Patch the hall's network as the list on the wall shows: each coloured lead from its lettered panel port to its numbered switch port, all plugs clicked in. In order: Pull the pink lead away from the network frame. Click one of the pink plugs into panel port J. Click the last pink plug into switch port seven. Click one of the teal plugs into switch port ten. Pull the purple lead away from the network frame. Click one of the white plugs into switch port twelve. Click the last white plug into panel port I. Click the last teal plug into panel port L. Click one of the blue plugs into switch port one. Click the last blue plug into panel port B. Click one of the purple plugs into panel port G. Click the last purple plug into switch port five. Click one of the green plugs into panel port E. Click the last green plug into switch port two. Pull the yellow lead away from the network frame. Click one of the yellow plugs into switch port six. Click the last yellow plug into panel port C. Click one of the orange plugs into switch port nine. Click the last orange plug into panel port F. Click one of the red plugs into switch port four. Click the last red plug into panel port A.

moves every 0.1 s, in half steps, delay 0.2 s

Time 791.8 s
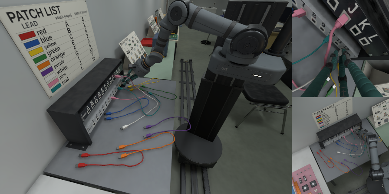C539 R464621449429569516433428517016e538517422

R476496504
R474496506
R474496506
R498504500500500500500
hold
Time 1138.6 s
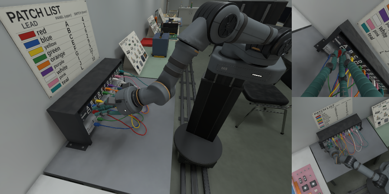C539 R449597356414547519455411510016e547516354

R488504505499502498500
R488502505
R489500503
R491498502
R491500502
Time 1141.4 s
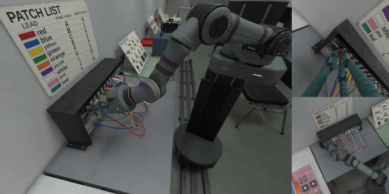C539 R443598358415549519452413512016e541517356

R465498510
R494506500500500500500
hold
hold
hold
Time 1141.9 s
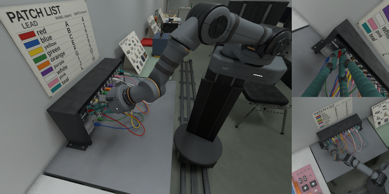C539 R443598358415549519452413512016e542516356

hold
hold
hold
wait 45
R498502500
hold
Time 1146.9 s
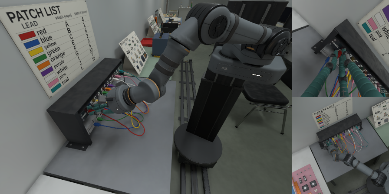C539 R443598358415549519452413512016e542517356

hold
hold
R500500500
hold
hold
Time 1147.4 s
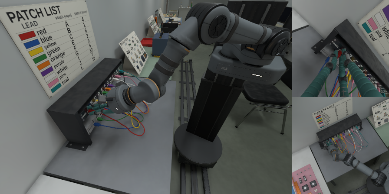C539 R443598358415549519452413512016e542516356

hold
R500500500500500500510
R500500500500500500507
hold
R498500500
hold
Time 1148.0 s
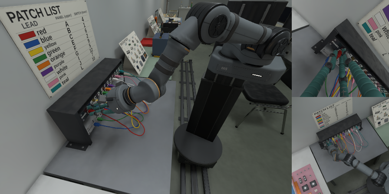C539 R443598358415550519452413512022e542516356

R511498497
R533494492
R562486485
R583474480
R596474479
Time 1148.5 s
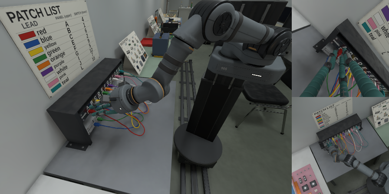C539 R450596356415549519452413512023e547513355

R600476478500502498507
R600488486501502496500
R600500496500502494500
R595512516499502489500
R590522537499500481500
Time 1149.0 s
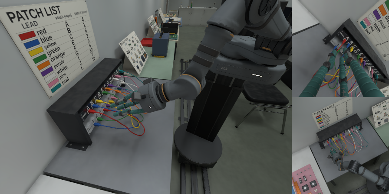C539 R474591352416551518450414512030e562504352

R579528547497500479500
R563524545497500481500
R540516531500500485500
R517508513
R503504503500502498500
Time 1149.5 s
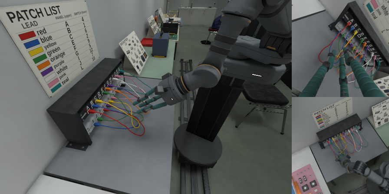C539 R495597361424564516438423513030e571495358

hold
R500500500500500500540
hold
hold
hold
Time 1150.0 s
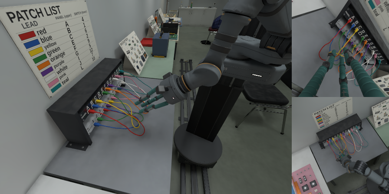C539 R496597362425564516437423513035e571495358

hold
hold
hold
hold
hold
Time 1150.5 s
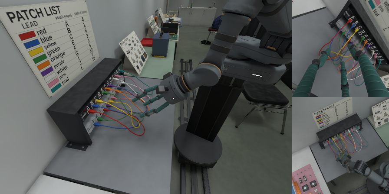C539 R495597362425564516437423513070e571495358

hold
hold
hold
hold
hold
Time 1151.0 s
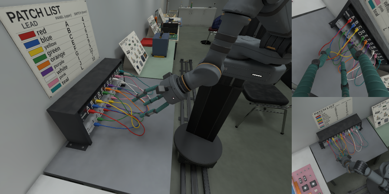C539 R495597362425564516437423513070e571495358

hold
hold
hold
hold
hold
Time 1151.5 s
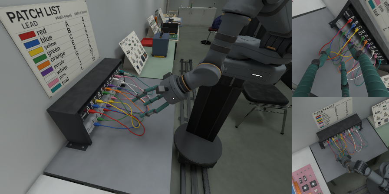C539 R495597362425564516437423513070e571495358

done
